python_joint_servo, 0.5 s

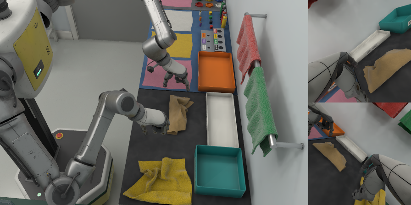R joints 28 34 -40 130 18 -95 50, 565 -146 125, 3 0 -100, 99 17 3, 37, tips 13 14 134, 16 87 135, 7 47 81, -11 43 71. L joints 81 51 -94 100 -133 53 -100, 641 131 80, 2 0 -100, -99 12 -2, 62, tips 10 2 134, 16 -104 136, 7 -47 80, -11 -43 71. Torso joints 703. Base. Camera 608 -766 1036, -5 64 -77, 100 7 0
right.servo_j([0.494, 0.598, -0.692, 2.261, 0.322, -1.659, 0.879])
right.gripper.move(0.037)
right.move_thumb(0.013, 0.014, 0.134)
right.move_index(0.016, 0.087, 0.135)
right.move_middle(0.007, 0.047, 0.081)
right.move_ring(-0.011, 0.043, 0.071)
left.servo_j([1.417, 0.890, -1.634, 1.747, -2.322, 0.926, -1.746])
left.gripper.move(0.062)
left.move_thumb(0.010, 0.002, 0.134)
left.move_index(0.016, -0.104, 0.136)
left.move_middle(0.007, -0.047, 0.080)
left.move_ring(-0.011, -0.043, 0.071)
torso.move(0.703)
base.move(0.000, 0.000, 0.000)

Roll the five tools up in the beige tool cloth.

right.servo_j([0.592, 0.415, -0.791, 1.998, 0.187, -1.656, 0.985])
right.move_index(0.016, 0.088, 0.135)
right.move_ring(-0.011, 0.044, 0.071)
left.servo_j([1.410, 0.878, -1.633, 1.737, -2.331, 0.934, -1.733])
left.gripper.move(0.057)
left.move_thumb(0.011, -0.002, 0.134)
left.move_index(0.016, -0.100, 0.135)
left.move_ring(-0.011, -0.043, 0.070)
